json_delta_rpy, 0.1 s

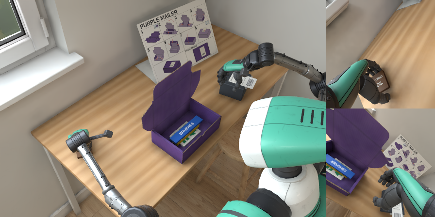R 483 -280 189, 0 0 -100, 100 0 0, 44, tips 15 18 124, 21 76 125, 4 77 125, -12 77 121, -27 79 109. L 782 225 15, 2 -1 -100, -87 49 -2, 70, tips 15 -4 124, 21 -89 125, 4 -89 125, -12 -88 121, -28 -92 108. Base. Camera 88 572 1014, 45 -52 -73, -75 -66 0

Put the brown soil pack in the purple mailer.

{"left": {"grip": 0.62, "thumb": {"thumb_x": 0.0, "thumb_y": -1.1, "thumb_z": 0.0}, "index": {"index_x": 0.0, "index_y": 1.7, "index_z": 0.0}, "middle": {"middle_x": 0.0, "middle_y": 1.7, "middle_z": 0.0}, "ring": {"ring_x": 0.0, "ring_y": 1.5, "ring_z": 0.0}, "little": {"little_x": 0.2, "little_y": 2.5, "little_z": 0.5}}}
